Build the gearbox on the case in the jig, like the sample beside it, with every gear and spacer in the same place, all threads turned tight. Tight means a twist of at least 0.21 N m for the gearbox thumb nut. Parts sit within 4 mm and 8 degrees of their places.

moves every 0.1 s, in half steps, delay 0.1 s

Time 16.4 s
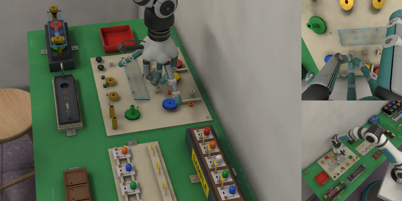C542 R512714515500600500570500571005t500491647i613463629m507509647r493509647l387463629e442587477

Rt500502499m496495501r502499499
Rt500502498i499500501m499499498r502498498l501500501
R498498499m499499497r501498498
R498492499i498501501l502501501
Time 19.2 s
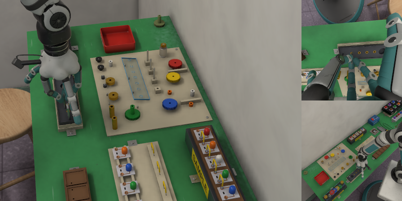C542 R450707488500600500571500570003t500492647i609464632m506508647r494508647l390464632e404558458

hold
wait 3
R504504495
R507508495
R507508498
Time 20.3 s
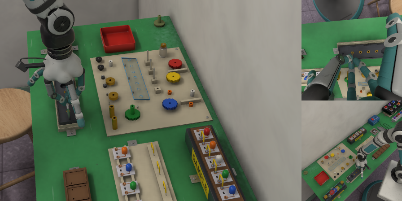C542 R452710488500600500571500570003t500492647i609464632m506508647r494508647l390464632e407560460

R499512502
hold
R498502499
hold
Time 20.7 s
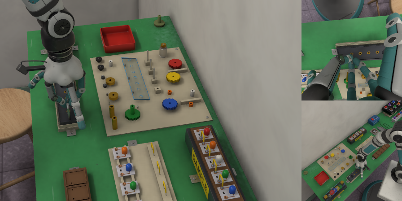C542 R452712488500600500571500570003t500492647i609464632m506508647r494508647l390464632e409560461

hold
Rt500501499m499499499
R500500497500502500500m500499500r501499500
Rt500499500m500501500r500501500
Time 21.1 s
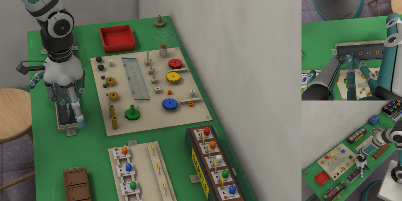C542 R452712488500600500571500570003t500492647i609464632m506508647r494508647l390464632e409560461

Rm500501500r499501500
R498494499t500499500m501501500
R498484499t500499500m501501500r499501500
R498468499t500497500m502503500r498503500
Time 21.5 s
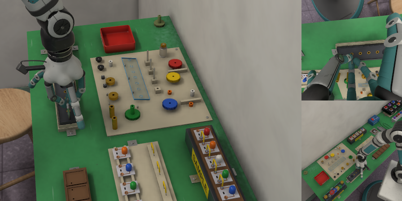C542 R452710488500600500572500570006t500491647i609464632m507509647r493509647l390464632e408560461

R503456500t500493500i502500499m503505500r497505500l499500499
R517454508500502500500i503499498m502504500r498503500l498499498
R536458519i503499498m501502500r499502500l497499498
R558466534
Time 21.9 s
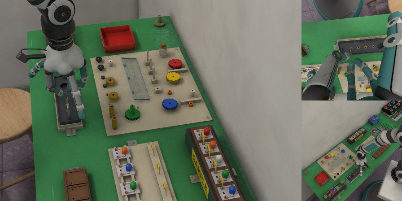C542 R454702490501600500572500569016t500485647i611464630m510513647r490513647l389464631e403558457

R574476542500502500500i501500499r500500499l499500499
R585484551
R591488553500502500500l498500498
R591492553500502500500l497499497
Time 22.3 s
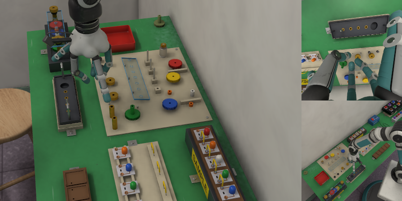C542 R471698500500600500573500568016t500484647i612463629m510513647r490513646l390464631e410561461

R591496553501504498500
R591500553
R591502553501502498500
R588508551
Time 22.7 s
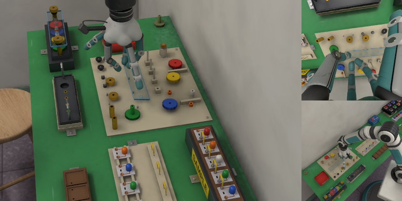C542 R491697512500600500574500567016t500484647i613463629m510513647r490513646l389464631e422569469

R580512547501502498500
R567516539
R551518529501502498500
R532520518
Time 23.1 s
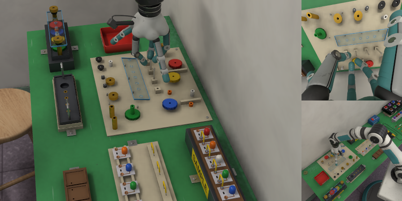C542 R508701523500600500575500566016t500484647i613463629m510513647r490513646l389464630e436582478

R518518509
R507514503
R503508500
R501502498
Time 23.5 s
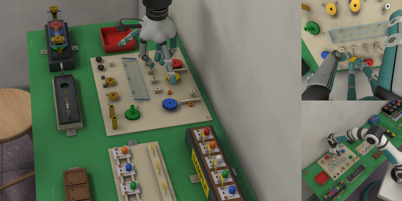C542 R511705525500600500575500566016t500484647i613463629m510513647r490513646l389464630e439585479

hold
hold
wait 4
R497502500
R496508502
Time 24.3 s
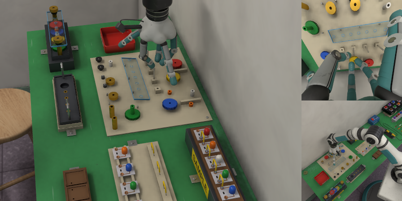C542 R511705525501600500575500566016t500484647i613463629m510513647r490513646l389464630e439585479

R492516504
R489524507
R492530507
R496530502
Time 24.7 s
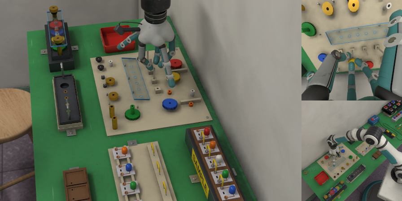C542 R510708526501600500575500566016t500484647i613463629m510513647r490513646l389464630e439587481

R500522497
R500514497
hold
hold
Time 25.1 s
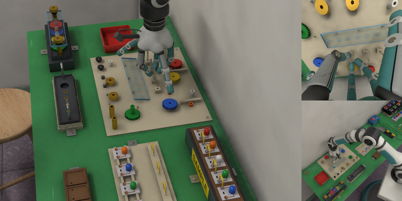C542 R509714526500600500575500566016t500484647i613463629m510513647r490513646l389464630e441589482

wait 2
Rt500503499m498498499r501499500l499500499
Rt500506499m497495499r503497500
Rm497496500
Rt500505500m497496500r503496500
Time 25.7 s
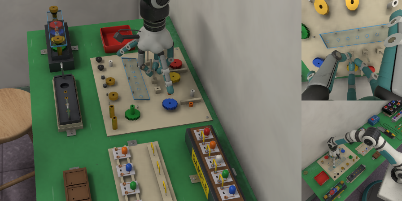C542 R509714526501600500575500566012t500487646i613463629m508511646r491512647l389464631e441589482

Rt500504500m497496500r503496500
Rt500504500m496496500r503496500
Rm495495502r504496501
Rt500501499i499500501m498497500r502498498
